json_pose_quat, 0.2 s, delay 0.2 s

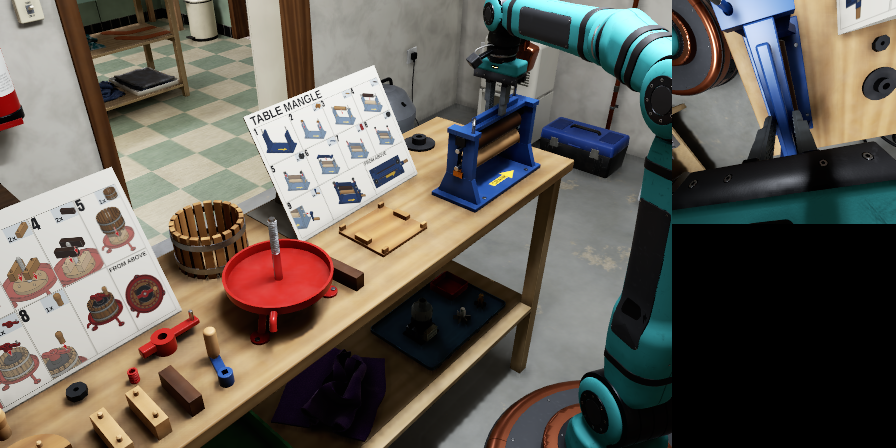R 585 -298 198, 1 0 -100, 100 0 1, 25. Base. Camera -119 894 765, 61 -57 -55, -70 -71 -4
{"arm": {"position": [0.585, -0.298, 0.198], "rotation": [0.002, 0.707, 0.707, 0.002], "gripper": 0.025}, "base": [0.000, 0.000, 0.000]}

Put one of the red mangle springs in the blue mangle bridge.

{"arm": {"position": [0.585, -0.289, 0.230], "rotation": [0.002, 0.705, 0.709, 0.003]}}
